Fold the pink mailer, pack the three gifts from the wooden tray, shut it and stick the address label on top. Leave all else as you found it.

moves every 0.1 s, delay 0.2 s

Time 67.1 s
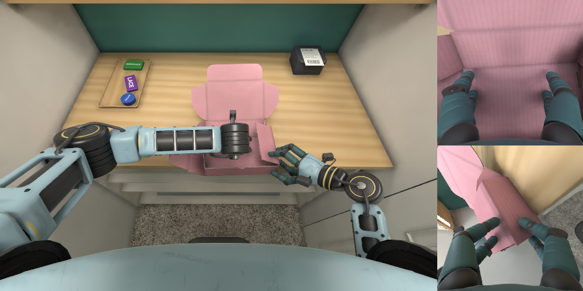C560 R543629314437554556530583454028t519477630i519521629m481540631r481471631e571608208 L510639334502588547600500497112t519566631i519435631m481434631r481566631e433583297 E500560

R498501499500490490500
R503501498499487493500
R508501498498483495500e523501520
R511501498498481496500e525501524 Lm500501501
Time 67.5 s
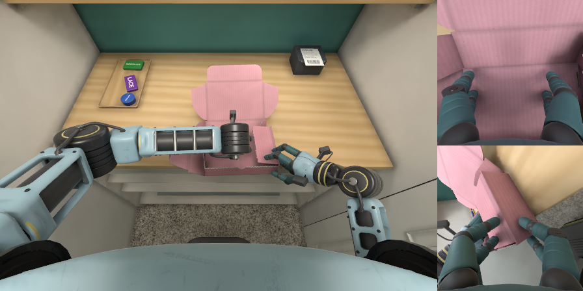C560 R542630314441563551547578459028t519477630i519521629m481537631r481472630e576608211 L510639334502588547600500497112t519566631i519435631m481434631r481566631e434583297 E500560

R511499501498480496500 Lr500501500
R509499505498479495500t500505500i500496500m500495500r500511499
R506499509498479495500
R504499512498479494500
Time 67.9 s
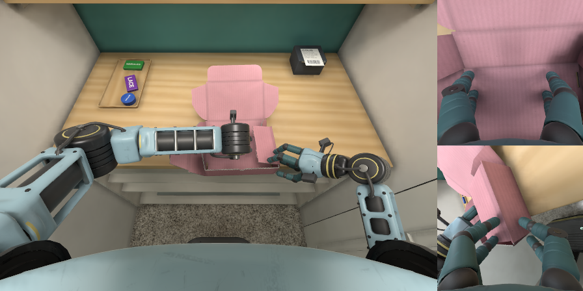C560 R545629313433567533560574471026t519478630i519520629m481536631r481471631e585608221 L510639334501588547600500497112t519566631i519435631m481435631r481566631e434583297 E500560

R502499515498480493500r500509498
R499499518498480493500 Lm500500501
R496500520498481492500
R494499521499481492500t500499500i500501500m500501500r500504499 Lm500500501r500501499
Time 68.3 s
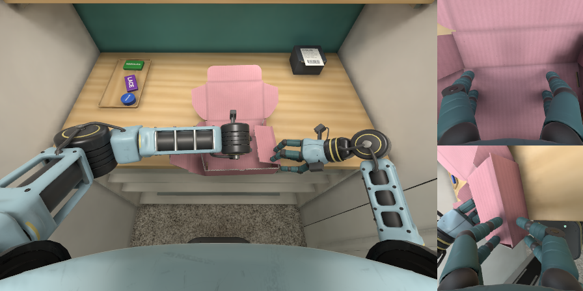C560 R546628317432571516570570484020t519481630i519517629m481533631r481476631e593607237 L510639334501588547600500497112t519566631i519435631m481435632r481566631e434583297 E500560

R494499519499484492500i500502500m500503499r500501500 Lm500500499
R495499516500487494500t500496501i500505501m500500499r500499501
R496500510500493496500t500496501i500505501m500501500r500498501
R498501505500497498500t500496501 Lm500501500
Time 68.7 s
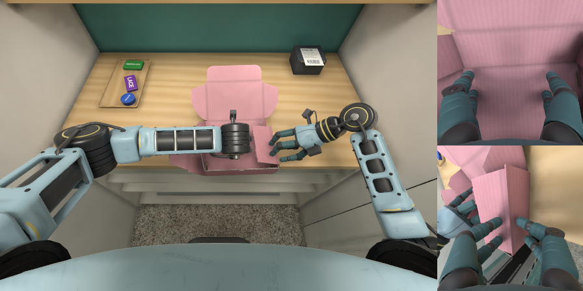C560 R544628323436577501577564500023t518480630i519518629m481534631r481479630e594604252 L510639334501588547600500497112t519566631i519435631m481434632r481566631e433583297 E500560

R499501501i500503500m500502500r500498500
Ri500502500
Rt500499500i500502500
Rm500501500r500498501 Lt500499500i500501500m500503500r500499500
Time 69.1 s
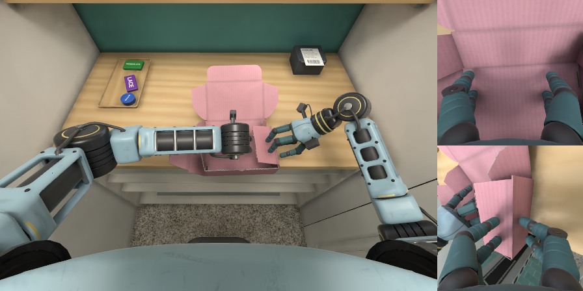C560 R544628325438579498578562503031t518476631i519523630m481535631r481477630e594604254 L510639334502588547600500497112t519566631i519435631m481434631r481566631e433583297 E500560

Rt500501500i500499500m500498500r500501500 L498503499t500495500i500505500m500506500r500494500
Rt500503499i500494499m500494499r500505499 L498498499t500495500
Rt500505499i500492499m500491500r500508499 L499492499t500495500i500504500m500508501r500492501
Rt500504499i500494499m500494500r500506499 L499486499500499500500t500495500i500504500m500508502r500492502
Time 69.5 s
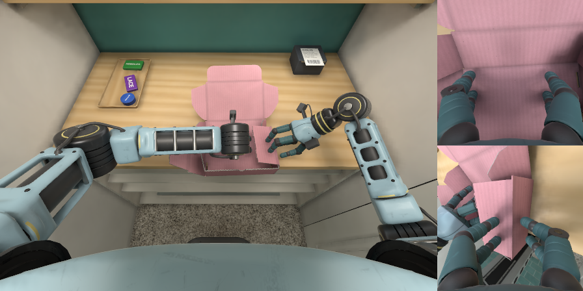C560 R544628325438578498578562503031t518476631i519523630m481534631r481477630e594604254 L509639334502588547600500497107t519561631i519438631m481435630r481565630e433583296 E500560

Rt500501500i500499500m500499500r500503500 L499482498t500495500i500504500m500507501r500493501
Rt500499500i500503500m500504500r500501500 L499479497499498500500t500495500i500504500m500506500r500494500
Ri500505501m500505500r500499500 L499478497499497500500t500495500i500504500
Rt500498500m500505500 L499477497499497500500t500496500i500504500m500504500r500496500
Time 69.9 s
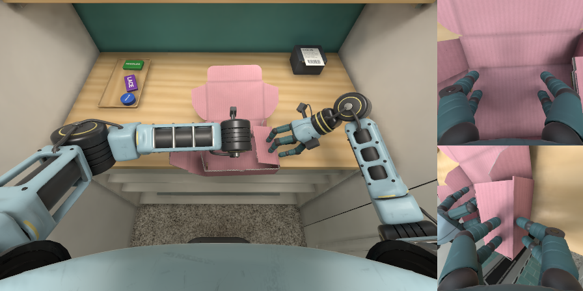C560 R544627325438578498578562503026t518477630i519519630m481530630r481477630e594604254 L509632333501589546600500498094t519554631i519444632m481445631r481555631e433581297 E500560

Ri500504501 L498478498499497500500t500495500i500504500m500505500r500495500
Rm500503501r500499501 L497479498499497500500t500495500i500504500m500505500r500495500
Ri500501500m500501500 L494480499499497500500t500495500i500504500m500505500r500495500
Rt500502500i500498499m500497500r500503500 L490481500499498500500t500495500i500504500m500505500r500495500
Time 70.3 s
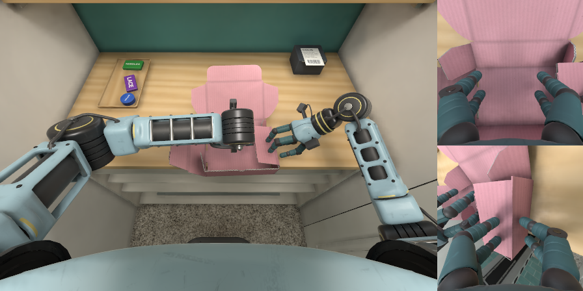C560 R544628324438578498578562503032t518476630i519523631m481535631r481476630e594604253 L509625332499589545600500502084t519548631i519448632m481450631r481550631e433578299 E500560

Rt500503500i500495499m500494500r500506499 L486484502t500495500i500504500m500505500r500495500
Rt500504499i500494498m500494499r500507498 L483488504t500495500i500504500m500505500r500495500
Rt500502500i500497500m500497500r500505499 L481490506t500495500i500504500m500505500r500495500
Rt501500500i500501500m500501500r500503499 L480492506500501500500t500495500i500504500m500505500r500495500
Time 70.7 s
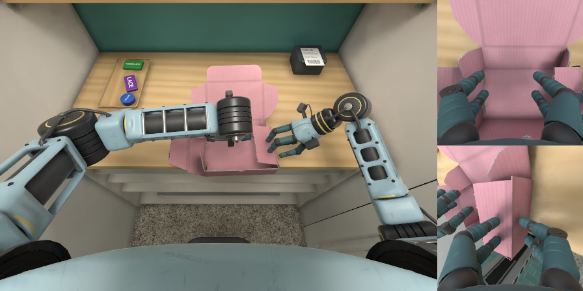C560 R544627325438578498578562503025t518478630i519519629m481530630r481477630e594604253 L504619333499590545600500503073t519542631i519453631m481456631r481544631e430576299 E500560

Rt500499500i500503501m500504500r500501500 L480493506t500495500i500504500m500505500r500495500
Rt500498500i500504501m500504500r500500501 L480493507500502500500t500495500i500504500m500505500r500495500e481499495
Ri500504501m500504500r500499500e496502501 L479493507t500495500i500504500m500505500r500495500
Rt500499501 L478493507500501500500t500495500i500504500m500505500r500495500
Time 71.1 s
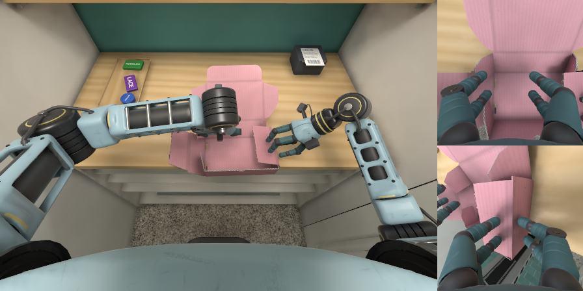C560 R544628324438578498578562503028t519476630i519521630m481532630r481477630e594604253 L498617336500590545600500502064t519537631i519456631m481461631r481539631e423575298 E500560

Rm500503500r500499500 L478493506500501500500t500495500i500504500m500505500r500495500
Rt500501500i500499500m500499500r500502500 L479493506t500495500i500504500m500505500r500495500
Rt500502499i500497499m500497500r500504499 L480494507501501499500t500495500i500504500m500505500r500495500
L480495508501501499500t500495500i500505500m500505500r500495500
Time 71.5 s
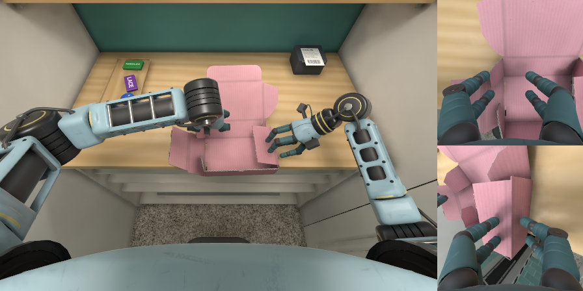C560 R544628324438578498578562503031t519476631i519523630m481534631r481476630e593604253 L490614339501590544600499500052t519530631i519461631m481467631r481533631e416574297 E500560

Rt500501500i500499500m500499500r500503500 L482498508500501500500t500495500i500505500m500505500r500495500
Rr500502500 L486501507500501500500t500495500i500505500m500505500r500495500
Ri500501500m500501500r500501500 L491505507t500495500i500505500m500505500r500495500
Rt500499500i500502500m500502500r500500501 L495509506t500495500i500505500m500505500r500495500
